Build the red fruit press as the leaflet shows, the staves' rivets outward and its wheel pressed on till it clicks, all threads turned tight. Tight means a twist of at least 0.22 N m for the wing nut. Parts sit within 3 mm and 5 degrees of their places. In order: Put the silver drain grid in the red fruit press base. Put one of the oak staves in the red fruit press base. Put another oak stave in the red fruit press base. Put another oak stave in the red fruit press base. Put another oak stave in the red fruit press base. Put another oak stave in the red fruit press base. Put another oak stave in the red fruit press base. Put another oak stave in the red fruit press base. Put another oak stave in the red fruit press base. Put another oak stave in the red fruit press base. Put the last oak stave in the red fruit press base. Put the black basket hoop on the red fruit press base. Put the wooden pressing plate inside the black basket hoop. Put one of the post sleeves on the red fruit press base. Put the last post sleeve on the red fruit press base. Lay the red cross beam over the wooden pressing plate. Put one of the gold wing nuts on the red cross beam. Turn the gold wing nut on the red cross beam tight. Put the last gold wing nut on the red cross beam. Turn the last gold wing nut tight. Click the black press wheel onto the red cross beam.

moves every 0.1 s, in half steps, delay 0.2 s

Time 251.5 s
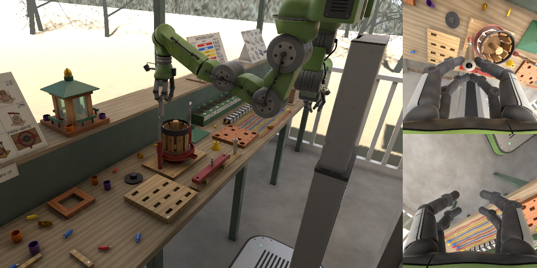C527 R669649636500600500407500463037t519474646i518526646m482525646r482475646e633602570 L465607536500600499532501595015t518514646i518483646m482495645r482506645e526569497

L499510497
L503510495
L502510496
hold
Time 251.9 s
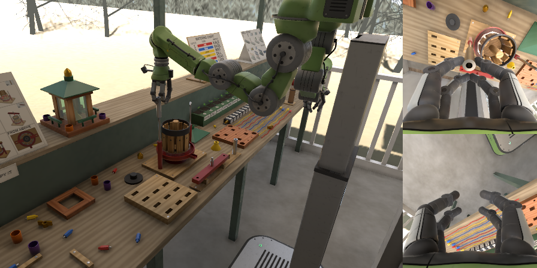C527 R668649636500600500407500463037t519474646i518526646m482525646r482475646e633603570 L463610537500600498532502595015t518514646i518483646m482495645r482506645e525569498

hold
hold
hold
L500512496
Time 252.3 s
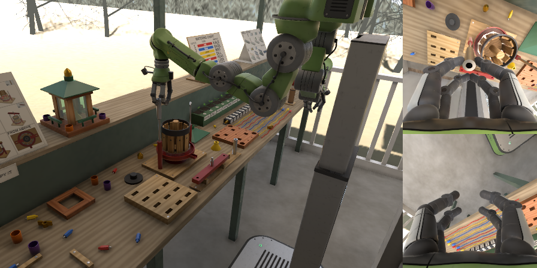C527 R669649636500600500407500463037t519474646i518526646m482525646r482475646e633603570 L463611537500600498532501595015t518514646i518483646m482495645r482506645e525570498

L500528496
L500544496
L499552497
L499554497
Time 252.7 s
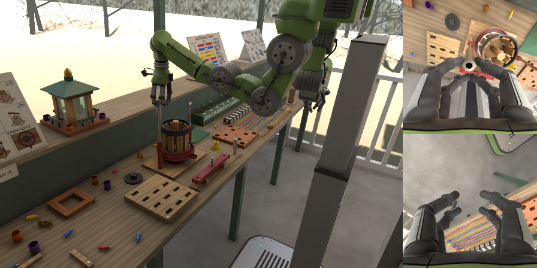C527 R669649636500600500407500463037t519474646i518526646m482525646r482475646e633603570 L463614537500600498532501595015t518514646i518483646m482495645r482506645e525572497

L502554496
L502554496
L502554496t500486495i500520492m500518491r500482491
L502554496t500492497i500512496m500511495r500489495
